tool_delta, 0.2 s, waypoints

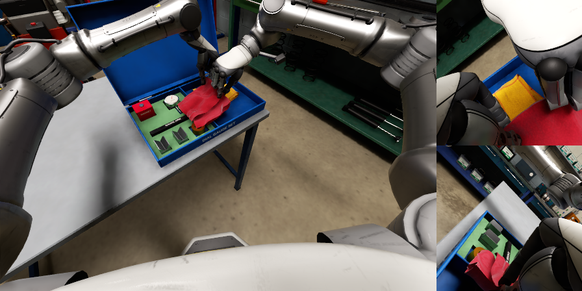R 5 344 460, -31 95 -1, -78 -27 -57, 0, tips 16 37 135, 19 52 135, 7 49 67, -11 46 60. L -51 344 537, -21 96 -16, -78 -27 -57, 0, tips 18 -48 134, 17 -64 135, 7 -49 67, -11 -47 60. Base. Head -8 54. Camera 1271, 0 81 59, 100 0 0

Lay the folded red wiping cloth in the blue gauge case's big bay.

R501469504496500501500t505541481i508465478m500499501r500500500 L500469504500499500500t505465481i507533483m500501500r500501500 B500500500 E499500
